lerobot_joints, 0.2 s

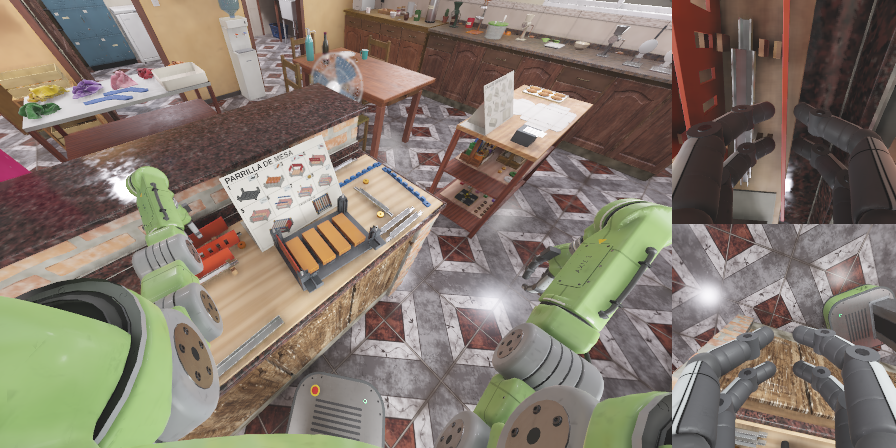R joints 36 -6 91 31 114 155 -83, 440 -459 1113, 0 0 -100, -94 33 0, 16, tips 18 -16 147, 18 16 147, -18 16 147, -18 -16 147. L joints 46 42 22 33 40 -119 -130, 494 619 998, 0 0 -100, 57 82 0, 16, tips 18 16 146, 18 -16 146, -18 -16 146, -18 16 147. Torso joints 828. Base. Camera 109 14 1669, 62 11 -78, 17 -99 0
{"right_j1.pos": 36.3, "right_j2.pos": -6.4, "right_j3.pos": 90.6, "right_j4.pos": 31.4, "right_j5.pos": 114.1, "right_j6.pos": 155.0, "right_j7.pos": -82.8, "right_grip.pos": 13, "right_thumb_x.pos": 18.4, "right_thumb_y.pos": -16.1, "right_thumb_z.pos": 146.8, "right_index_x.pos": 18.4, "right_index_y.pos": 15.8, "right_index_z.pos": 146.7, "right_middle_x.pos": -18.4, "right_middle_y.pos": 15.8, "right_middle_z.pos": 146.5, "right_ring_x.pos": -18.4, "right_ring_y.pos": -15.9, "right_ring_z.pos": 146.6, "left_j1.pos": 45.6, "left_j2.pos": 42.3, "left_j3.pos": 22.0, "left_j4.pos": 32.7, "left_j5.pos": 40.4, "left_j6.pos": -119.4, "left_j7.pos": -129.6, "left_grip.pos": 13, "left_thumb_x.pos": 18.5, "left_thumb_y.pos": 15.7, "left_thumb_z.pos": 146.2, "left_index_x.pos": 18.4, "left_index_y.pos": -16.1, "left_index_z.pos": 146.4, "left_middle_x.pos": -18.4, "left_middle_y.pos": -15.8, "left_middle_z.pos": 146.2, "left_ring_x.pos": -18.4, "left_ring_y.pos": 16.1, "left_ring_z.pos": 146.8, "t1.pos": 828.2, "forward.pos": 0.0, "left.pos": 0.0, "turn_left.pos": 0.0}

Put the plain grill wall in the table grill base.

{"right_j1.pos": 36.3, "right_j2.pos": -6.4, "right_j3.pos": 90.6, "right_j4.pos": 31.4, "right_j5.pos": 114.1, "right_j6.pos": 155.0, "right_j7.pos": -82.8, "right_grip.pos": 12, "right_thumb_x.pos": 18.4, "right_thumb_y.pos": -16.0, "right_thumb_z.pos": 146.9, "right_index_x.pos": 18.4, "right_index_y.pos": 16.1, "right_index_z.pos": 146.8, "right_middle_x.pos": -18.4, "right_middle_y.pos": 16.1, "right_middle_z.pos": 146.6, "right_ring_x.pos": -18.4, "right_ring_y.pos": -16.3, "right_ring_z.pos": 146.9, "left_j1.pos": 45.5, "left_j2.pos": 42.3, "left_j3.pos": 22.1, "left_j4.pos": 32.7, "left_j5.pos": 40.4, "left_j6.pos": -119.4, "left_j7.pos": -129.6, "left_grip.pos": 7, "left_thumb_x.pos": 18.5, "left_thumb_y.pos": 11.7, "left_thumb_z.pos": 146.2, "left_index_x.pos": 18.4, "left_index_y.pos": -11.1, "left_index_z.pos": 146.4, "left_middle_x.pos": -18.4, "left_middle_y.pos": -11.8, "left_middle_z.pos": 146.2, "left_ring_x.pos": -18.4, "left_ring_y.pos": 11.1, "left_ring_z.pos": 146.8, "t1.pos": 828.2, "forward.pos": 0.0, "left.pos": 0.0, "turn_left.pos": 0.0}
